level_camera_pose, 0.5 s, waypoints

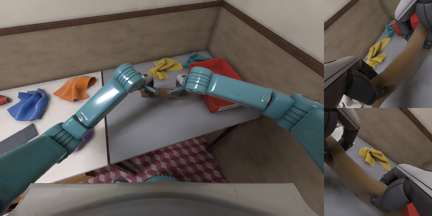R 81 461 381, -5 100 4, -5 -4 100, 2, tips 15 42 122, 21 59 124, 5 58 124. L -59 461 388, 5 100 3, -16 4 -99, 1, tips 16 -41 122, 21 -56 124, 4 -57 124. Base. Head 0 57. Camera 555, 0 84 54, 100 0 0
R520615345495600504495496600002t500500500i500500500m500500500 L485615347505600503484504401001t500500500i500500500m500500500 B500500500 E500500

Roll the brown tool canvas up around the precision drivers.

R520615337496600505525496597001t501508497i500493498m500499499 L487615348506600501456504410000t501491497i500507498m500503499
